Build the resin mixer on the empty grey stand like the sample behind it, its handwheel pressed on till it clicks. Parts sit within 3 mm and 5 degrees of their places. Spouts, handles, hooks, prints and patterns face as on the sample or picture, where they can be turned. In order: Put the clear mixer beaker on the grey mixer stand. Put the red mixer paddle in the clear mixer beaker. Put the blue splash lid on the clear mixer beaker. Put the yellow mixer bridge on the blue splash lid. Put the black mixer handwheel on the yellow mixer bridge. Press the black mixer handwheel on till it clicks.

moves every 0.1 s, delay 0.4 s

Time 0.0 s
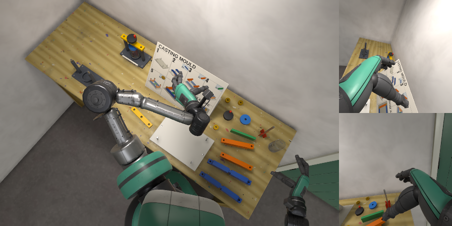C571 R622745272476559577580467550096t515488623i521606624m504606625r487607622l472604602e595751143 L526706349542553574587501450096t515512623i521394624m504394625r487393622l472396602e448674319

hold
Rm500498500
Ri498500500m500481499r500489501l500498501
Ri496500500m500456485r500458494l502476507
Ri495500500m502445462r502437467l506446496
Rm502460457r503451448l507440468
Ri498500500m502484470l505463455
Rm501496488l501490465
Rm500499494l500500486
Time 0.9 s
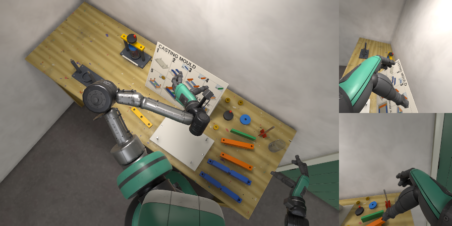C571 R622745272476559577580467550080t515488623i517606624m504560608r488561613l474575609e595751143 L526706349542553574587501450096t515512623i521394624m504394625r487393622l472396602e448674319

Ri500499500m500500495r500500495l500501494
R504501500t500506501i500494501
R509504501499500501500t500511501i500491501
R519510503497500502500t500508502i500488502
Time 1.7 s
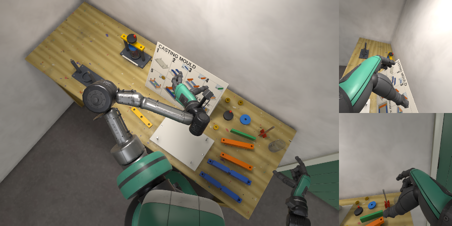C571 R626747272476560576581469550058t515497625i515595625m506544574r490540566l479539560e596751144 L526706349542553574587501450096t515512623i521394624m504394625r487393622l472396602e448674319

R535545515492501507500
R532547516493501507500
R529548517493501506500
R525548516493502506500
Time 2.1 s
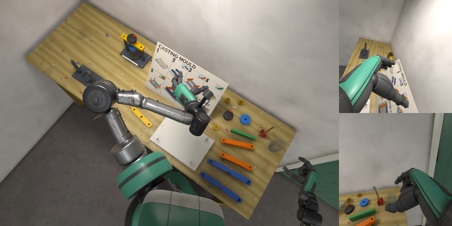C571 R643763277471565570583482552046t515505626i515589626m506543574r490540565l479539559e599751153 L526706349542553574587501450096t515512623i521394624m504394625r487393622l472396602e448674319

R522544516494502505500
R516535512496501504500
R510524509497501503500
R505513504
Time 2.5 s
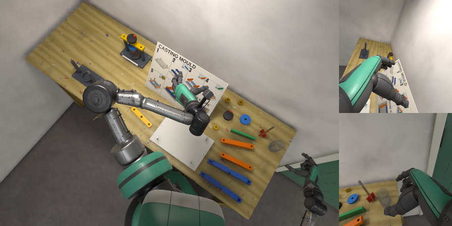C571 R654782283465568564585495552056t515498625i515595626m506544575r490540566l479539560e601753168 L526706349542553574587501450096t515512623i521394624m504394625r487393622l472396602e448674319

R502505502
hold
hold
hold
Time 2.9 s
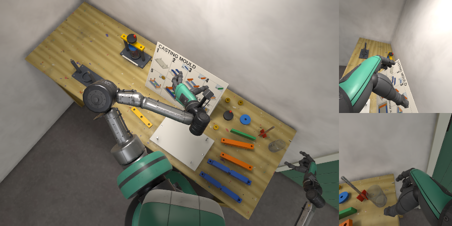C571 R657790286462569562585500552056t515498625i515595626m506544575r490540566l479539560e600753178 L526706349542553574587501450096t515512623i521394624m504394625r487393622l472396602e448674319

R501497503498501499500
R502493508496502498500
R501488515492504496500
R500486520489507494500
R494486524486509492500
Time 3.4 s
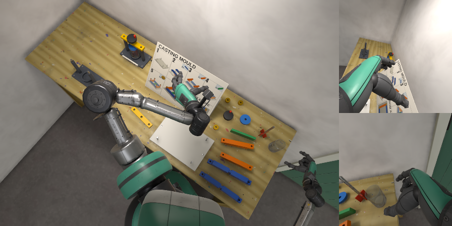C571 R658791286463569562586500552056t515498625i515595626m506544575r490540566l479539560e600753179 L526706349542553574587501450096t515512623i521394624m504394625r487393622l472396602e448674319

R487490524484509492500
R479495522485509493500e498494523
R476501517486509494500e495499521
R478504512490506495500
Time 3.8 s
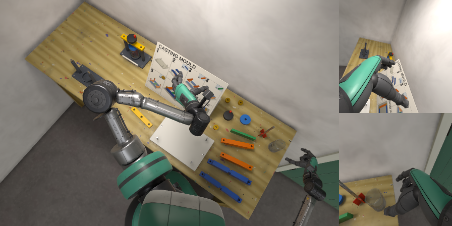C571 R658786293473580553590500544056t515498625i515595626m506544575r490540566l479539560e603747184 L526706349542553574587501450096t515512623i521394624m504394625r487393622l472396602e448674319

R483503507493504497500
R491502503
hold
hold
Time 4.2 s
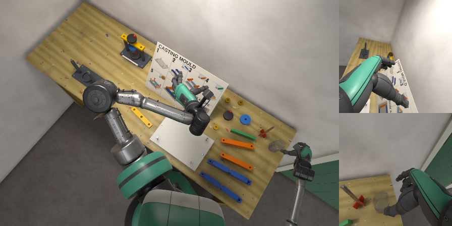C571 R649786300486591540594500534056t515498625i515595626m506544575r490540566l479539560e602746192 L526706349541553574587501450096t515512623i521394624m504394625r487393622l472396602e448674319

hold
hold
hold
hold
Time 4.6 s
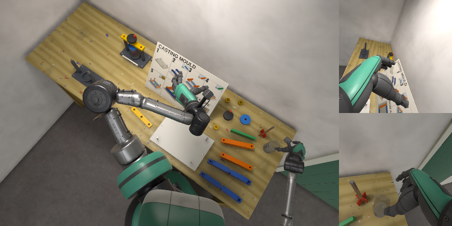C571 R647787301487592537595500532056t515498625i515595626m506544575r490540566l479539560e601746194 L526706349542553574587501450096t515512623i521394624m504394625r487393622l472396602e448674319

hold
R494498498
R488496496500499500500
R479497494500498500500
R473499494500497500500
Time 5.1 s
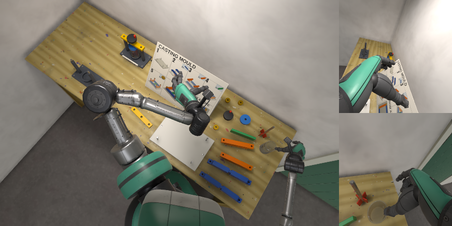C571 R647787301487592537595500532056t515498625i515595626m506544575r490540566l479539560e601746194 L526706349542553574587501450096t515512623i521394624m504394625r487393622l472396602e448675319

R474502496500497500500
R482503497499497500500
R491502499
hold
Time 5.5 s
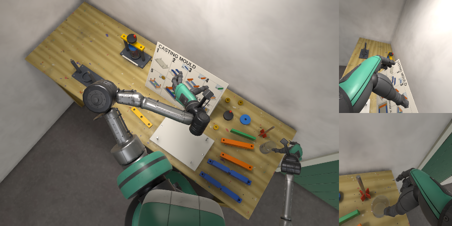C571 R640786299486592537594500534056t515498625i515595626m506544575r490540566l479539560e602747189 L526706349542553574587501450096t515512623i521394624m504394625r487393622l472396602e448675319

hold
R500500500
hold
R499501500501501500500t500504500i500496500
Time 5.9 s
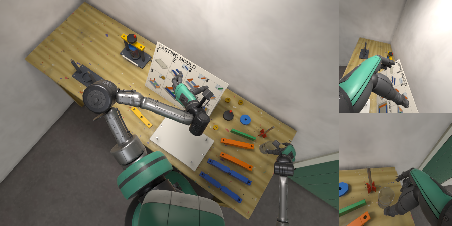C571 R635787299486592536593500537056t515498625i515595626m506544575r490540566l479539560e602748188 L526706349542553574587501450096t515512623i521394624m504394625r487393622l472396602e448675319

R499503502501503500500
R498507504500506500500i500496500
R496512506500510500500t500502500i500498500m500500499
R495516507500511500500t500507500i500493500m500500497r500501498l500500498
R496517506500509500500t499500500i500499500m501500500r500500501l501500500e495502510
R498516505500506499500t500505500i500495500m500500499r499500500l501500500e499497508
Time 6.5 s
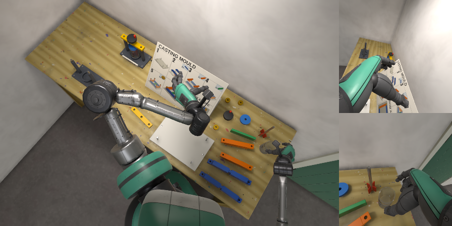C571 R635788299486592537594500534051t515502625i515592626m506544575r490540566l479539560e601749189 L526706349542553574587501450096t515512623i521394624m504394625r487393622l472396602e448674319

R499514503t500497500i500503500m500500502r500500501l500500501e500496505
R499511501500501500500e500498502
R500505500m500500501
hold
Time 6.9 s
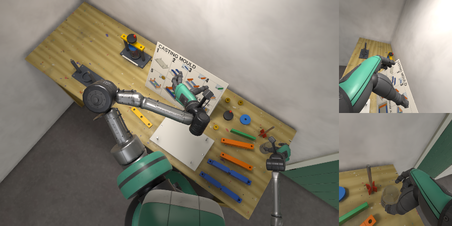C571 R633795302492592538598500521045t515505625i515587626m507544573r490540566l479539559e599750193 L526706349542553574587501450096t515512623i521394624m504394625r487393622l472396602e448674319

hold
hold
hold
hold
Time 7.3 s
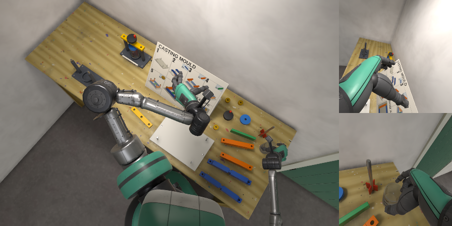C571 R633798302492592538598500520048t515503625i515590626m506544574r490540566l478539560e599750193 L526706349542553574587501450096t515512623i521394624m504394625r487393622l472396602e448674319

Li499500500m500507500r500502500
Li497500500m500533494r500520501l501508504
Li495500500m501555473r501551487l503537506
Li495500500m502550457r502562457l507561486
Lm502526462r502540448l506552460
Lm501507479r502514464l504525456
Lm500502492r501501485l500503475
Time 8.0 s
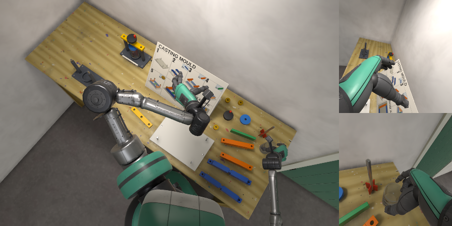C571 R633798302492592538598500520049t515503625i515590626m506544574r490540566l478539560e599750193 L526706349542553574587501450091t515512623i519394624m504418622r487407623l473401605e448674319

Lm500501494r500500495l500500492
Lm500500496r500499497l501500498
Ll501500498
Lr500500499
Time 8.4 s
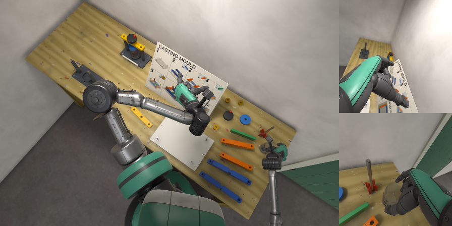C571 R633798302492592538598500520049t515503625i515590626m506544574r490540566l478539560e599750193 L526706349542553574587501450072t515512623i515395624m506456579r490460570l479462567e448674319

Rt500498500i500501500 Li500502501l500500497
Rt500503500i500496500 L499499502500501500500t500494502i500512502
Rt500503500i500496500 L497499507499503501500t500489501i500517499e489507499
L496499513498507501500t500489501i500513497e479513496
Rt500503500i500497500 L495499519497512502500t500490499i500510489e472528499
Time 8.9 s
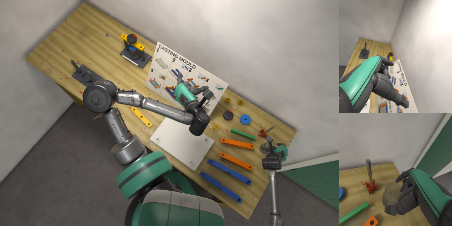C571 R633798302492592538598500520050t515502625i515590626m506544574r490540566l478539560e599750193 L526706349542553574587501450071t515512623i515396624m506456574r490460566l479461561e448674319

Ri500496500 L499502521496516503500t500491495i501511484e472540503
Rt500503500 L504505521496518504500t500489489i501511487e477535501
Rt500503500i500496500 L511510518496519504500t500488484i501508494
Ri500496500 L516512514497519504500t500490487i500503499
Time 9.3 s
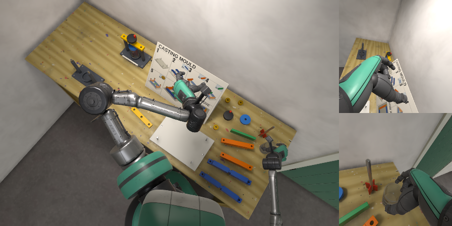C571 R633798302492592538598500520044t515506625i515586626m506544574r490540566l478539560e599750193 L525706354547556569582501443049t515500624i515414621m506456574r490460566l479461560e441680319

Rt500503500i500496500 L520516509497520505500t500495496i500502499
Ri500495500 L524518506497520506500t500499502i501504499m500500499r500500499l500499499
Rt500503500i500495500 L528521503497519506500t500500499i500501500m501500500r500499500l500499500
Rt500500499i500499500 L532524500497519505500t500499497m500500501r500500501
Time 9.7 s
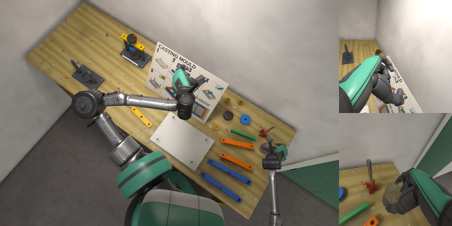C571 R633798302492592538598500520038t515509625i515580626m506544574r490540566l478539560e599750193 L530710361560563549562502422027t516483608i516426608m506456574r490460566l479461560e433690318

R500497500t500505499i500495499m500500499r500500499l500500499 L536527497498519505500m500500501r500500501
R500491500t501511499i501490498m500500497r500500497l501500497 L539528494498520506500t501497499l500501500
R500483500t501513499i501488498 L542529491499520506500i500502499m500500499r500500499
R499477499m500500497r500500497l501501497 L545530489499520505500t501496499i501505498m500500498r500500498l500500498e538580526
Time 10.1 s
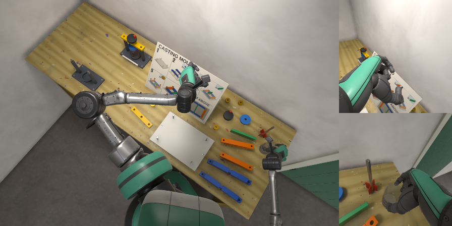C571 R633798302492592538598500520036t515510625i515578626m506544574r490540566l478539560e599750193 L540718362565569532542503409025t516483608i517428608m506456574r490460566l479460560e435693320

R493473494500499500500t501515499i501487498m500500497r500500497 L547532487500519505500t500500499i500501500m500501500r500500499l501500500e545583519
R485471487500498500500m500500497l500500498 L549531484501518505500t500499500i500498501m500500501r500500501
R477470479500497500500m500500497r500500497l500500498 L549531482501518505500r500500501l500500501
R471468473500497500500 L548531481501517505500
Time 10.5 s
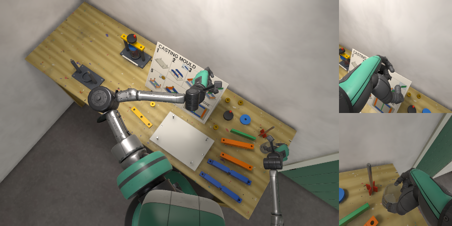C571 R633792302492592539598500520034t515511624i515577625m506544571r490540563l479539556e600748193 L556730358565575513516503401021t517479607i517430607m506456574r490460565l478461559e445714330

R467469470500497501500i501486498m500500497r500501497l500501498 L547531481501517505500
R465469469500496501500 L547531481502516504500
R467472472500496501500m500500497l500501498 L547531481502515504500
R471475475499496500500r499501499 L547532481502515504500
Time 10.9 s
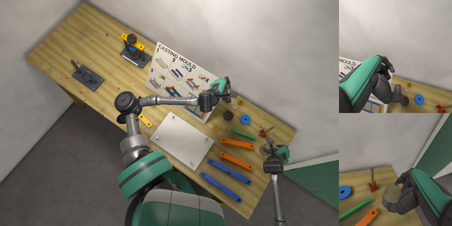C571 R623779293491592538597499524034t515512624i515577625m506544567r491540559l479540554e604746185 L577745350559581496488504401021t517478607i517428608m506456575r490460566l478461560e464736333

R478481480 L547532481502515504500
R485486486499498500500m500501499r499501499l500501499 L546532481502514503500
R491492492500499501500 L546531480502514503500
L546531480502514503500
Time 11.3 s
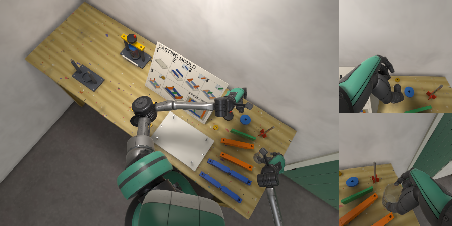C571 R612770284489592538596499528034t515512624i515577625m506544564r490541557l478541552e606743175 L594757343552584487469505405021t517478607i517428608m506456575r490460566l478461560e480745331

L543529481503513503500
L539527483503511502500
L530521487502508502500e527505485
Re498503501 L520515491501505501500
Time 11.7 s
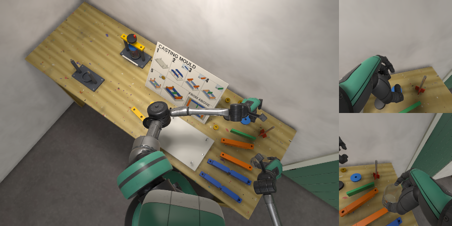C571 R607766280489592538596500530034t515512624i515577625m506545563r490542556l478542551e607742172 L612770335544588480450505414021t517478607i517428608m506456575r490460566l478461560e496749327

L510508496
hold
L500500501
L499500500500500500500
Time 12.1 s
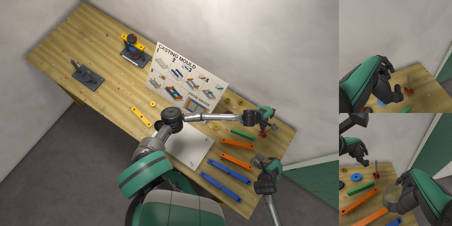C571 R607766280488592538595500530034t515512624i515577625m506545563r490542556l478542551e606742172 L626779329538590477438506421021t517478607i517428608m506456575r490460566l478461560e507750321

Rt500514499i502486498r500501499 L500500500
L500500500
L501501500t500497500i500503500
L503505499t500495500i500505500
L507511497t501495500
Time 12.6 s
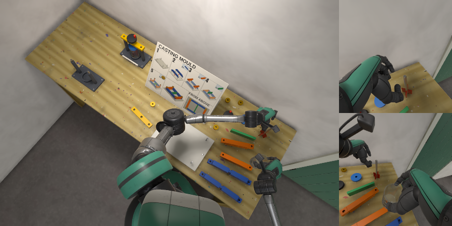C571 R607766280488592538595500530034t515512624i515577625m506545563r490542556l478542551e606743172 L626780329538590477438506422021t517478607i517428608m506456575r490460566l478461560e508751320

L510515495i501504500
L512516493i500502500
L511514492i500501500
L509510493500500499500t499500499i500503499m500500499r500500499l501500499
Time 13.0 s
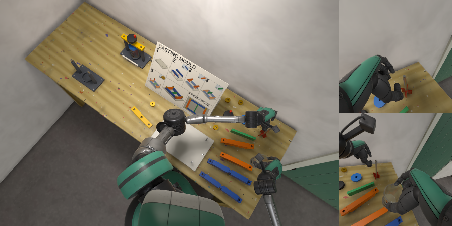C571 R607766280488592538596500530034t514512624i515577625m506545563r490543556l478542551e606743172 L628782328538590477438506422015t517474607i517432608m506456575r490460566l478461560e509751319

L505505496t500499500i500501500r499500500l501500500
Lr500500501
Li500499500m500500501r500500501
hold
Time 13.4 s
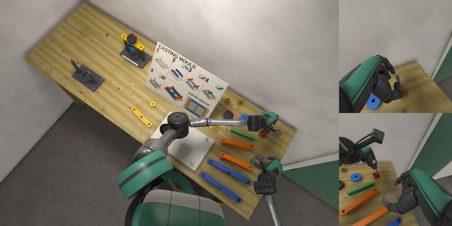C571 R607766280488592538596500530034t514512624i515577625m506545563r490543556l478542551e606743172 L632788325538590477438506422012t517473606i517434608m506456574r490460566l479461559e513752316

Li500501500
Lt500495500i500505500
hold
Li501505500
Li501505500
Lt500499500i501505500
